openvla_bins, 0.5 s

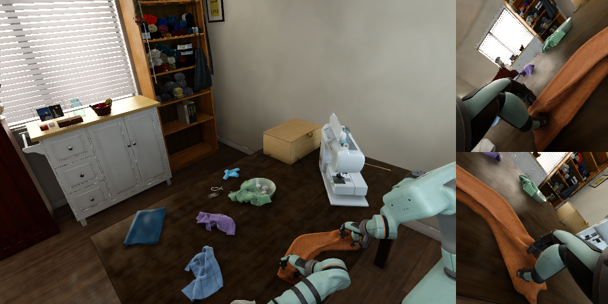R 480 352 1007, 5 83 55, -40 -49 78, 34, tips 13 15 104, 18 60 105, 4 64 105. L 226 429 909, -17 73 66, 69 57 -45, 35, tips 13 -15 104, 18 -64 105, 3 -62 105. Base. Camera 845, -8 -88 -47

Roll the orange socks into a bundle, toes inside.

127 124 126 127 126 127 113 128 128 128 128 128 128 128 127 128 128 124 125 123 132 125 111 128 127 128 128 128 128 128 128 128 128 128 128
